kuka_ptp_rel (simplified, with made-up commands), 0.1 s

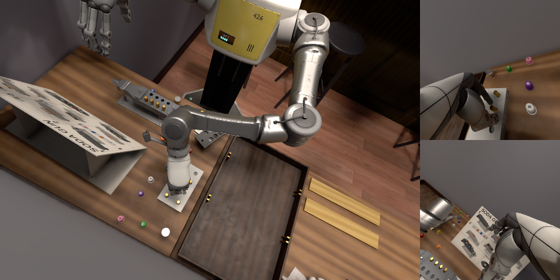R joints 89 81 -42 109 -91 98 -130, 514 -258 374, 0 0 -100, 100 0 0, 104, tips 9 -10 133, 25 112 135, 7 113 135, -11 113 131. L joints 84 25 -83 90 52 -93 113, 716 -5 45, 0 0 -100, -87 -50 0, 11, tips 15 -31 134, 17 -70 135, 7 -47 80, -11 -44 71. Torso joints 655. Base. Camera 882 40 766, -46 1 -89, -34 92 19

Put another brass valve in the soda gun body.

L: PTP_REL {A1 0.00, A2 -0.04, A3 0.00, A4 -0.18, A5 -0.01, A6 0.09, A7 -0.10}
L: GRIP(11.3)
